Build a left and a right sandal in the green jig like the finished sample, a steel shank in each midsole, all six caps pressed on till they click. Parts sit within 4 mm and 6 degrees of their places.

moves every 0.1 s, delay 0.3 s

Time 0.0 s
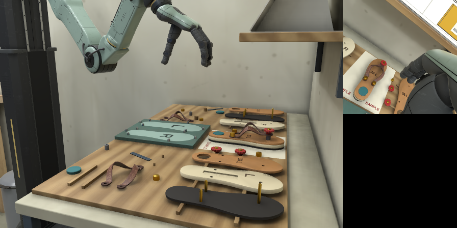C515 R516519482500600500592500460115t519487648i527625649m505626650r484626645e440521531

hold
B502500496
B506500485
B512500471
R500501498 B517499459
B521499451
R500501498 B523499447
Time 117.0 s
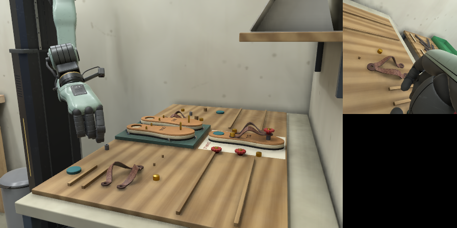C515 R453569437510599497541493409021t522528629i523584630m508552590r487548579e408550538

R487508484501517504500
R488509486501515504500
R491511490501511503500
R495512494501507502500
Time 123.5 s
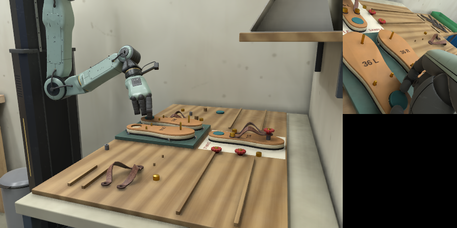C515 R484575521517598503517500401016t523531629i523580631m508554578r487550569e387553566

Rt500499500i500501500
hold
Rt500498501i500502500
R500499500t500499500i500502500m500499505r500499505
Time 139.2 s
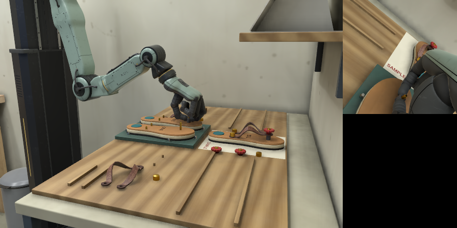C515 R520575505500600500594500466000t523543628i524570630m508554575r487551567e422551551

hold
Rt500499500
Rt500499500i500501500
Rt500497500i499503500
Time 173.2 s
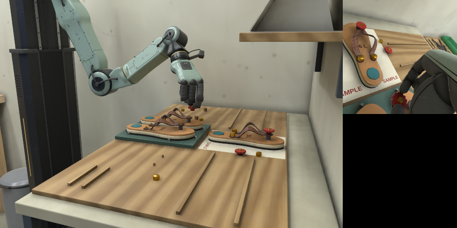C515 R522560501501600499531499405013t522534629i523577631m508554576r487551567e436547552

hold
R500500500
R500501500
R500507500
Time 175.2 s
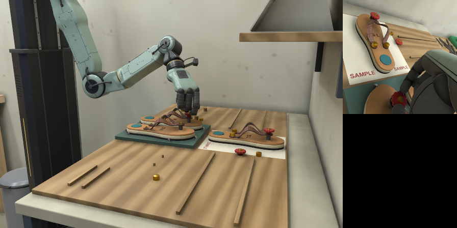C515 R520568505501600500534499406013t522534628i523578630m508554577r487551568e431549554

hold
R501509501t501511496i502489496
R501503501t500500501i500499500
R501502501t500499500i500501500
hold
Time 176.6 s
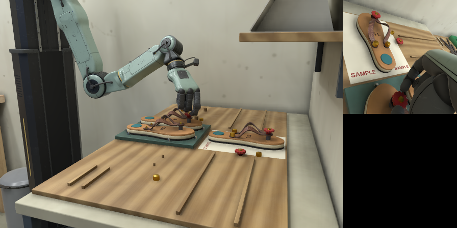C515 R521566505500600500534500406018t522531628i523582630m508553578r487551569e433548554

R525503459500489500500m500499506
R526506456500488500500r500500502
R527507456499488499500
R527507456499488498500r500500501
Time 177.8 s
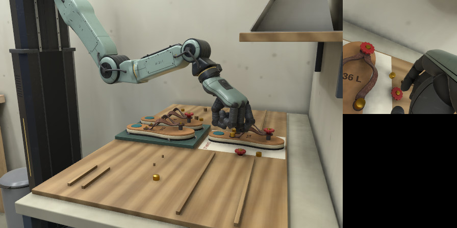C515 R551571457499600501573501432018t522530628i523583630m508552589r487548580e458526522

hold
hold
R500500501500500499500
hold
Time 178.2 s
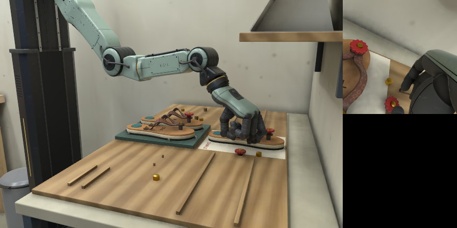C515 R554575452499600500576501436018t522530628i523583630m508552589r487548580e460522519

hold
R500506500
R499511499
R499513499
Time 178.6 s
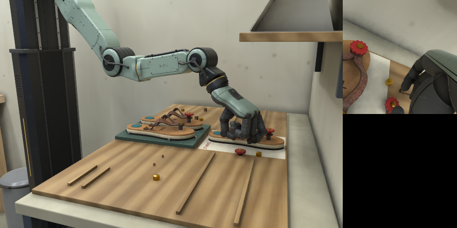C515 R554575452500600500576500436018t522530628i523583630m508552589r487548580e459523519

R500512500
R500509500
R500505500t500501500i500499500
R500502500t500504500i500495500
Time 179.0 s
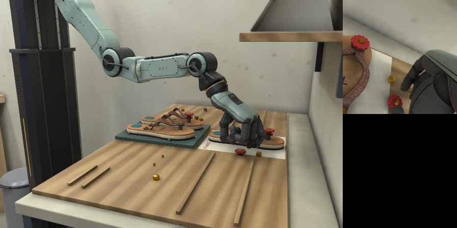C515 R554580451500600500576500436018t522530628i523583630m508552589r487548580e459523519

hold
R500501500t500504500i500495500
Ri500495500
Rt500498500i500499500
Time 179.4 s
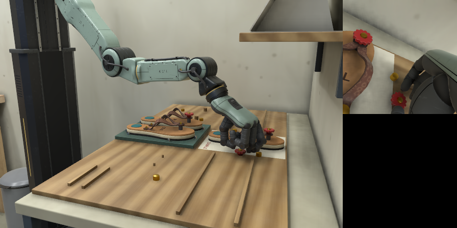C515 R554582451500600500576500436015t522532628i523580630m508552589r487548580e459523519

Rt501500499i501498499m500500499r500500499
Rt501503498i501496498m500500496r500500496
Rt501504499i501496498
R500498500t500506499i501494498m500500496r500500496
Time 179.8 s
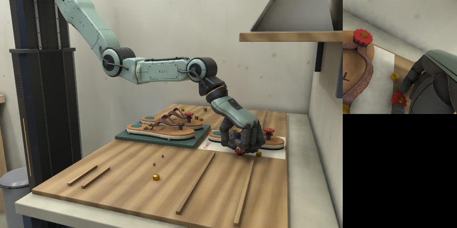C515 R554582451500600500576500436013t522533628i523577631m508552589r487548580e459523519

R500492501t500505498i501493498m500500496r500500497
R498484502t500506498m500500496r500500497
R491475507500497501500m500500496r500501497
R483470513500494501500
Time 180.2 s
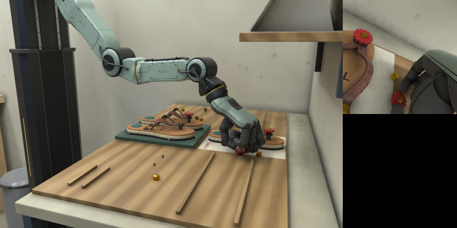C515 R554581451500600500576500436012t522533629i524577631m508552584r487548575e459523519

R476473519500491500500t500506497m500500496r500501497
R471479523501489500500
R466483527501488501500m500501497r500501497
R463486529501486501500
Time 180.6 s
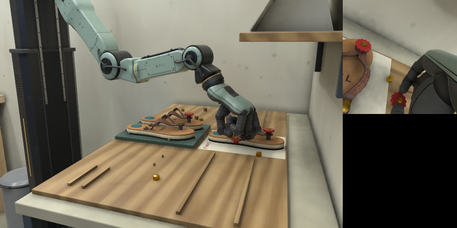C515 R549570456500600499580500440012t522533629i524577631m508552580r487549571e453529522

R461489532501485501500
R459491533501485501500m500501499r500501499
R461495531501486501500
R464498528501487501500
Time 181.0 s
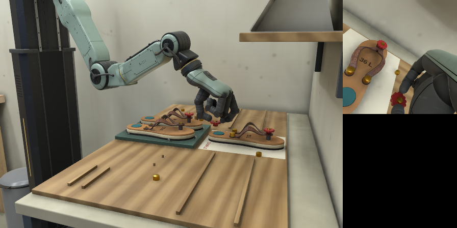C515 R534563468501600499590499457013t522534629i524577631m508553576r487550568e441539529

R472501522501489501500
R481504515502492501500
R488504508502496501500
R495502503
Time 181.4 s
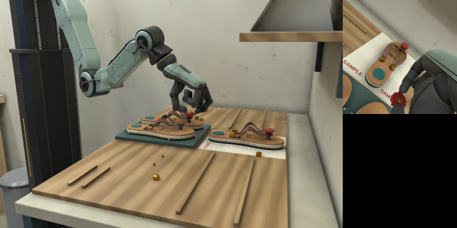C515 R517560481501600499597499477013t522534629i524577631m508554575r487551567e430545535

hold
hold
R500508500500499501500
R500515500
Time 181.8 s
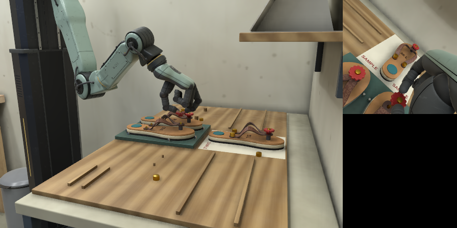C515 R513561484500600500598500482013t522534629i524577631m508554575r487551567e428546536

R500513500
R500508500
R500505500
R500504500
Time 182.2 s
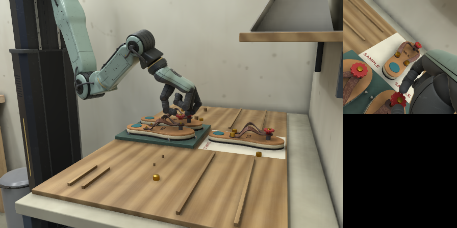C515 R513566484499600500599501483013t522534629i524577631m508554575r487551567e427547537

hold
hold
hold
R500504501t502511495i502488494m500499502r500500501
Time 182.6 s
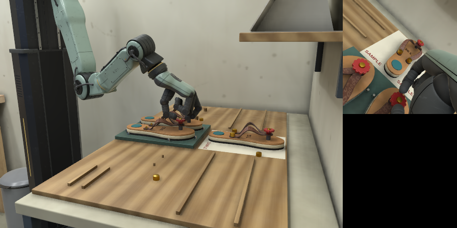C515 R513568484499600500598501483013t522534629i524577631m508554575r487551567e427547538

R500507501t502518492i503482491
R499509501t503521490i504479489m500500501
R499512501
R499515501m500501499r500500499
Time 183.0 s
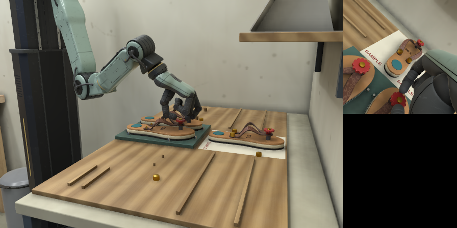C515 R513568484500600500598500483012t522534629i524577631m508553577r487551568e427547538

R499517502
R500517503
hold
hold
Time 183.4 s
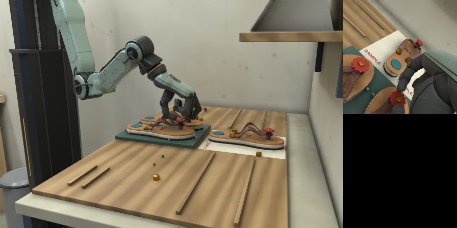C515 R513568483501600500598499482013t522534628i530577631m508554576r487551568e426547538

R500509503t502511496i498487495
R500503502t501500500i500499500
R501502502t501499500i501500500
Ri501501500
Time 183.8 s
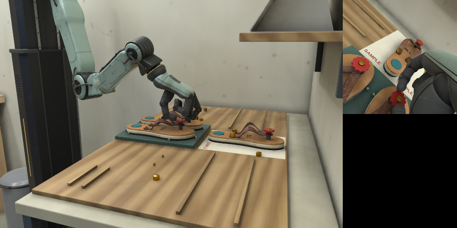C515 R513568483501600500598499482012t521534628i530577631m508554576r487551567e426547538

Rt501498499i500502500
Rt501498500i500503500m500500501r500500501
Rt500497500i499504500
R500499500t500498501i497503500m500499506r500498506
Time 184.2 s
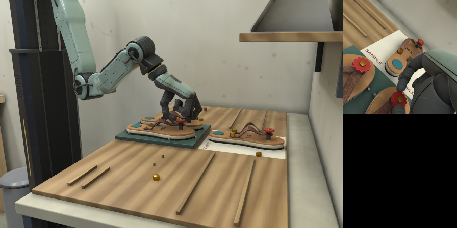C515 R513569484499600500598501483014t521533628i530578631m508554576r487551567e427547538

R500493501500499499500t501498500i497503500m500500507r500497508
R502487506500498499500t501501501i495498500m500499511r500498510
R507485518500496500500t501505500i496495500m500499508
R513486531500492501500
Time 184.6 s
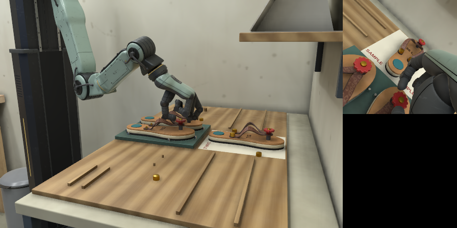C515 R513568484499600500599501483018t521530628i528582631m508553580r487550571e427547538

R517490540500490500500t500504500i500495500
R519494545500488500500
R519498547500488500500t500502500
R519500547501488500500t500502500
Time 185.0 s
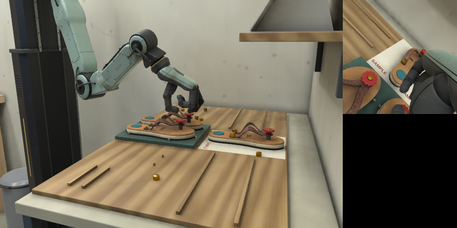C515 R517562494500600500600500492012t522534628i523578631m508552589r487549579e429547540

R519504548501487500500t500502500
R519507547501488500500t500501499i500496499m500500499r500500499
R519511546501488500500t500499500i500499500m500500501r500500501
R518515544501488499500t500500499i500499499m500500501r500500501
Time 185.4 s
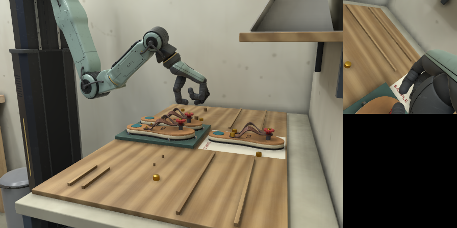C515 R526562518499600499599501513007t522537629i524575631m508552589r487549579e432547545

R515520538500490499500t500501500i500502500
R512524530500493500500
R507522518501496499500
R503518508501498499500
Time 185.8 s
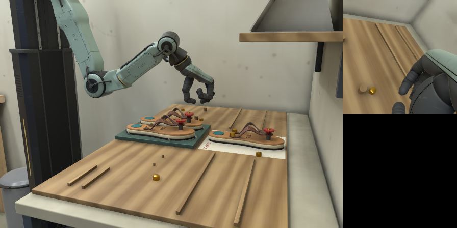C515 R533567536499600500596501529006t522537628i524573630m508552590r487549580e434547551

R500511502
hold
hold
hold
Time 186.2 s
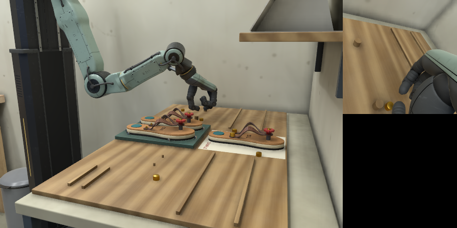C515 R536576543499600500594501534006t522538628i524575630m508552590r487549580e433548553

R501505498
R501511498
R500513499
R499512499
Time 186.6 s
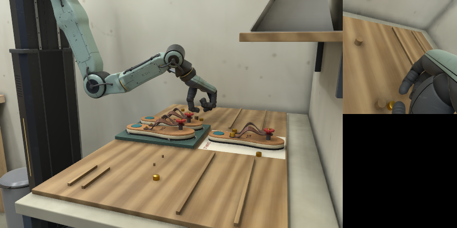C515 R536576543500600500594500534006t522538628i524575630m508552590r487549580e432548553

R499509500
R500505500t500501500i500499500
R500503500t500504500i500496500
R500502500i500495500
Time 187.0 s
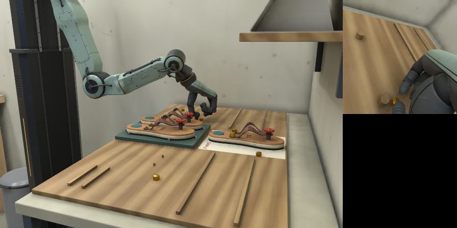C515 R536582542500600500594500534006t522538628i524575630m508552590r487549580e431549553

Rt500503500i500495500
Rt500503500i501495500
Rt500499500i500499500m500500499r500500499
Rt500501498i500497498m500500497r500500498
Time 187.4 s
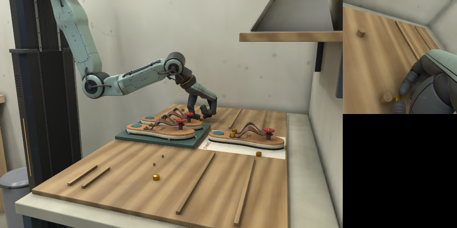C515 R536583542500600500594500534001t522542628i524571630m508552590r487549580e431549553

Rt501504497i501496497m500499496r500500496
Ri501496497m500500496
R500499500t501506498i501495498m500500496r500500496
R499492500m500500496r500500497
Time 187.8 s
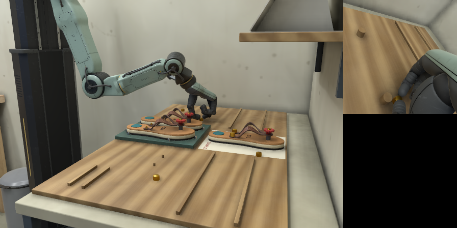C515 R536583542500600500594500534001t522541628i524570630m508552587r487549578e431549553

R497484498m500500496r500500497
R489477493500499499500i501494497m500500496r500501497
R478473488500497500500
R467476483500495501500t500506497m500500496r500501497
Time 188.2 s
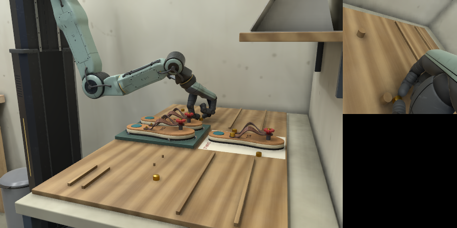C515 R535581542500600500594500534001t523541628i524570631m508552583r487549574e431549553

R459481478501494500500
R456486476501494500500m500501497r500501497
R455491476500494501500
R458495477500494502500
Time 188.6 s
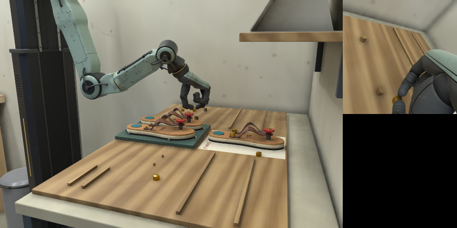C515 R524570536501600500592499539001t523541629i524570631m508552578r487550570e426550551

R463498480500495502500m500501500r500501499
R473501485500496501500
R482503490500497501500
R491502495
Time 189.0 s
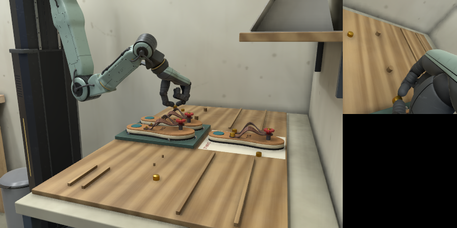C515 R503566524501600500588499548001t523541629i524570631m508554576r487551568e419551550

hold
hold
R500500500
R499501500
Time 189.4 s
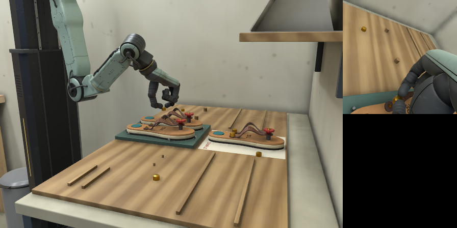C515 R499567522501600501587499550002t523541629i524570631m508554576r487552567e417551550

R499507499500500501500
R499513499
R500512500
R500509500
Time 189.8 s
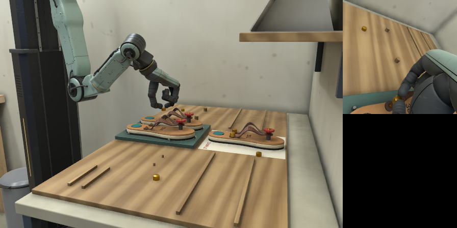C515 R498567522500600500587500550002t523541629i524570631m508554576r487552567e417552550

R500506500
R500503500
R499502500
hold
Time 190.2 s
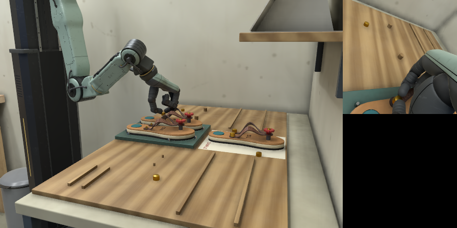C515 R498572521499600500587500550002t523541629i524570631m508554576r487552567e415552551

hold
R499503500t501508496i502492496r500500501
R499507500t502515493i503486492m500499502
R499509500t503521489i504480488m500500501
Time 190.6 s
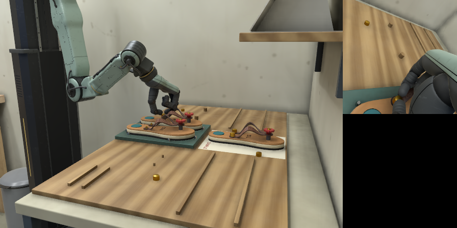C515 R498573521499600500587500550002t522541628i524570631m508554576r487552567e415552551

R499512500
R499515500m500501499r500500499
R499517500t503521489
R499517500
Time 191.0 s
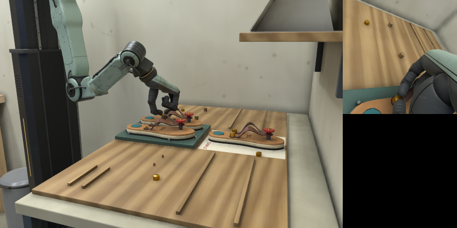C515 R498573521500600500587500550001t522541628i525570631m508554577r487552568e415552551

hold
hold
hold
hold
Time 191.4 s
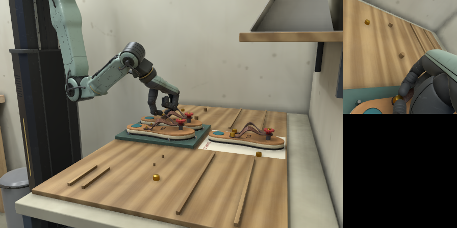C515 R498573521501600500586499550002t522541627i524570630m508554576r487552567e414552552

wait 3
R499509500t501512495i502488494
R500503500t500501500i500498500
R500503500t500499500i500501500
hold
Rt500498500
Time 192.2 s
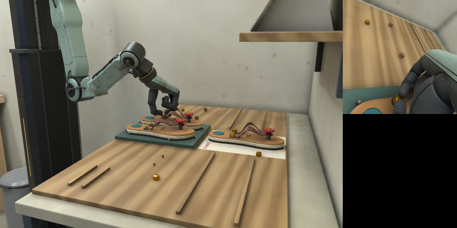C515 R498573521500600500586500550002t522541628i524570630m508554576r487552567e415552551

R500501499i500501500
Rt500500499i500501500
R501500499t500501500
R500494499t501500500i499501500
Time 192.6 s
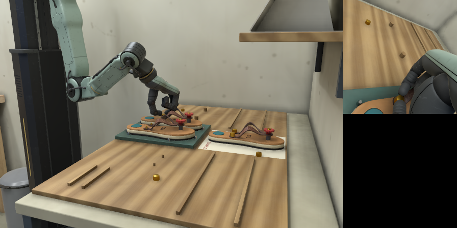C515 R498574522500600500587500550005t522539627i524572630m508554576r487552567e415552551

R501489502500501500500t500501500i499500500
R506491515500503500500t500500501i500501500m500499503r500499502
R510497530500505500500t500499501i500502500m500498507r500498506
R513500541500506500500t500498501m500498509r500499506
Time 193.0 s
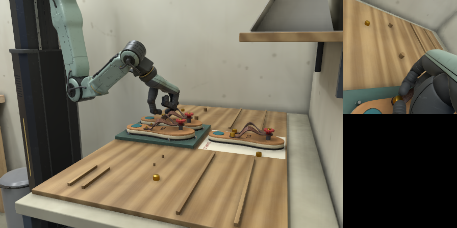C515 R499570523500600500587500549004t522540627i524573630m508554576r487552567e415552551

R515502546500507500500m500499508r500499507
R516503547500508500500m500500506r500499506
R516504547501508499500r500499505
R516504548501508499500r500499503
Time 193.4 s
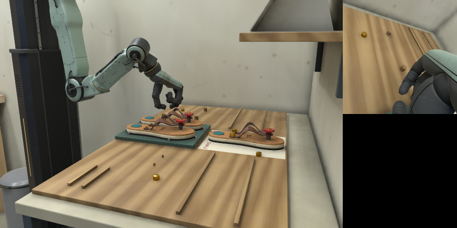C515 R504571538499600500591501541005t522539628i524575630m508552585r487550574e412553557

R516504548500507499500
R516504548500507499500m500500501
R515504547501508499500
R514505542501507499500
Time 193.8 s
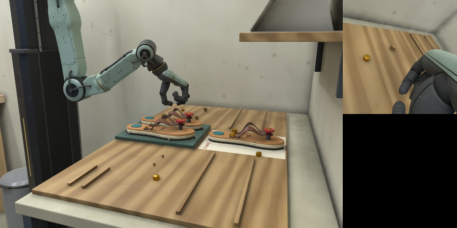C515 R511572562499600499596501529006t522538628i524575630m508552589r487548580e409553561

R513506537501506499500
R510506527501504499500
R506506518500502500500
R502503509
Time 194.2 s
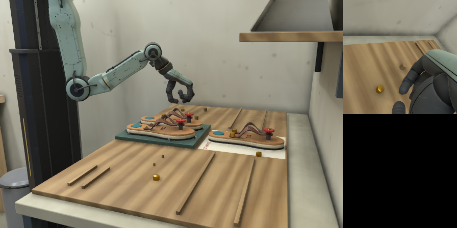C515 R517575580499600500598501519006t522538628i524575630m508552589r487548580e411553564

hold
hold
hold
hold
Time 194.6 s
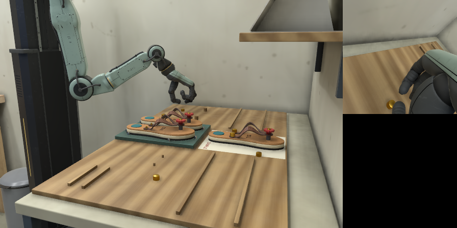C515 R518576584499600500598501517006t522538628i524575630m508552589r487548580e412553564

R501500500
R500499500e503507500
R500499500e506513501
Re508516501
Re508515501
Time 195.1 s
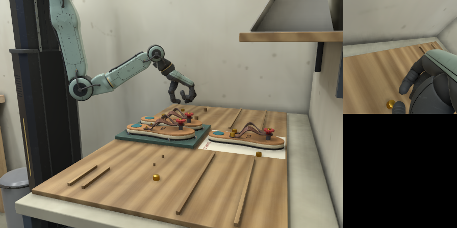C515 R518576584499600500598501518006t522538628i524575630m508552589r487548580e412554564

R500500500e507514501
R500500500e506511501
R500501500e504507500
hold
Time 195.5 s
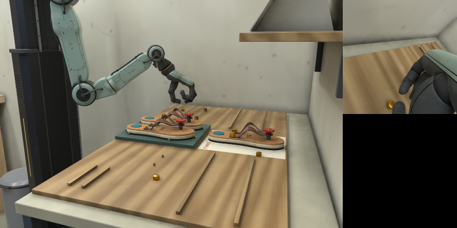C515 R518576584500600500598500518006t522538628i524575630m508552589r487548580e415561565

R500500500
hold
hold
R500506500501501500500
